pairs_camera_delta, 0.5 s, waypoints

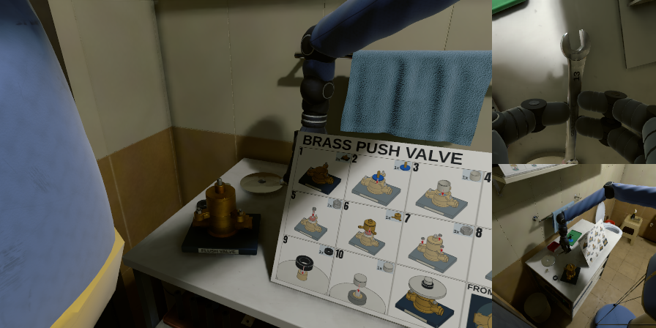R 160 70 837, -2 93 37, -69 25 -68, 6, tips 0 -15 158, 15 13 160, -15 13 160. Camera 1276, -4 -91 -42

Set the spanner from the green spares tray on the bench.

position x=-64 y=+28 z=+22 rotation rx=+0.9 ry=-36.4 rz=-18.4 grip=-6 thumb thumb_x=+0 thumb_y=+2 thumb_z=-1 index index_x=+0 index_y=-4 index_z=-2 middle middle_x=+0 middle_y=-4 middle_z=-2
